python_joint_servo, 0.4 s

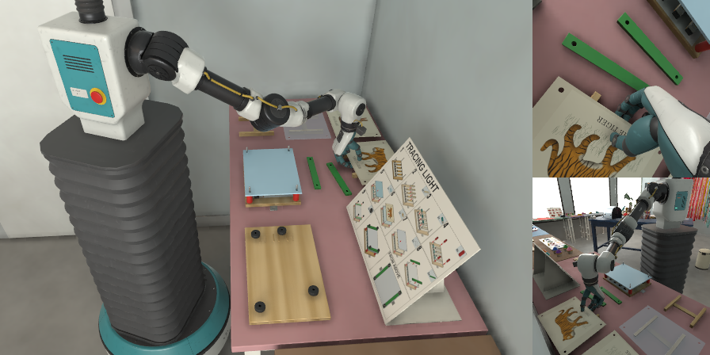R joints 28 46 47 40 -85 -146, 367 -675 24, 27 -53 -80, -36 71 -60, 21, tips 15 29 124, 24 65 125, 6 64 125, -10 40 66, -21 39 60. Torso joints 446. Base. Camera -878 -749 906, 74 24 -62, 32 -95 1
arm.servo_j([0.481, 0.794, 0.812, 0.690, -1.476, -2.557])
arm.gripper.move(0.021)
arm.move_thumb(0.015, 0.029, 0.124)
arm.move_index(0.024, 0.065, 0.125)
arm.move_middle(0.006, 0.064, 0.125)
arm.move_ring(-0.010, 0.040, 0.066)
arm.move_little(-0.021, 0.039, 0.060)
torso.move(0.446)
base.move(0.000, 0.000, 0.000)

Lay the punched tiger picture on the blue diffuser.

arm.servo_j([0.476, 0.794, 0.816, 0.688, -1.472, -2.552])
arm.gripper.move(0.007)
arm.move_thumb(0.015, 0.035, 0.124)
arm.move_index(0.024, 0.056, 0.125)
arm.move_middle(0.006, 0.056, 0.125)
arm.move_little(-0.021, 0.039, 0.059)
base.move(0.000, 0.000, 0.001)
